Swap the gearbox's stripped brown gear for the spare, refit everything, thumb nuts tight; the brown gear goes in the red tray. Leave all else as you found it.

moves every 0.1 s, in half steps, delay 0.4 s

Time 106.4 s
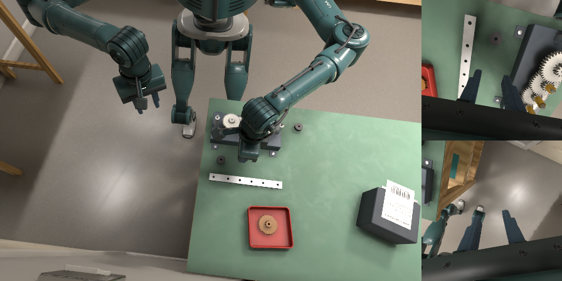C566 R462647341500600499411500455037e401603385 L529668314500600501512499599036e586608365

L504522485
hold
hold
hold
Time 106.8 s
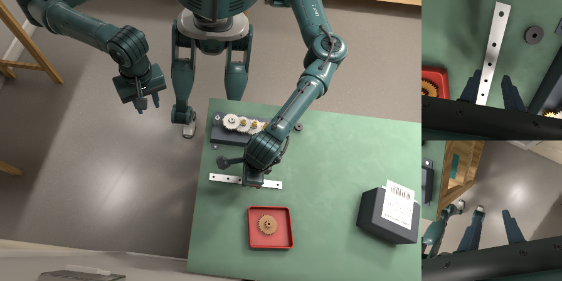C566 R462647341500600499411500455037e401603385 L533679301500600501512499599036e576615363

L500512500500498500500
L500524500500498500480
L500522500
hold
hold
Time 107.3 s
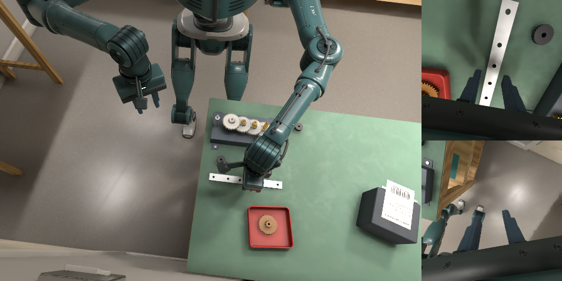C566 R462647341500600499411500455037e401603385 L533681300500600500512500599036e574617363

hold
hold
hold
L500496500
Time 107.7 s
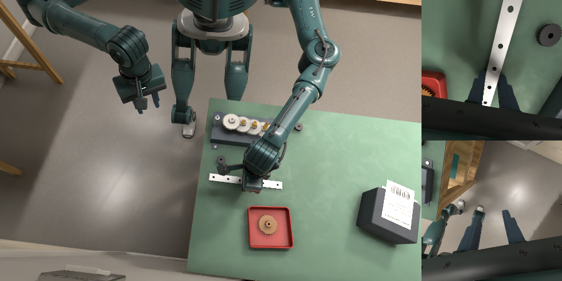C566 R462647341500600499411500455037e401603385 L533684300500600500512500599022e573619363

L500488502
L499474515
L501462531
L503448549
L503442565
L504440577e564462517
